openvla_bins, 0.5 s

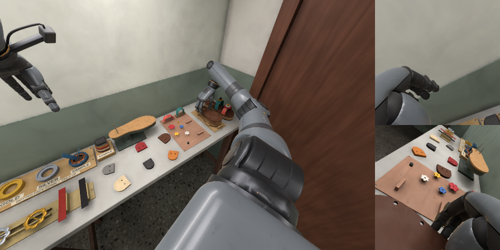R 107 -94 790, 4 76 65, -87 35 -36, 45, tips 17 14 124, 26 76 125, 6 76 125, -13 42 56. L -393 -73 361, 0 72 69, 77 44 -46, 96, tips 17 13 122, 29 -106 123, 6 -107 125, -18 -107 121. Camera 539, 0 -72 -69

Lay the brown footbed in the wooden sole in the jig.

127 137 139 136 120 130 81 128 128 128 128 128 128 128 128 128 128 128 128 128 128 128 128 128 128 255 128 128 128 128 128 128 128 128 128 128 128 128
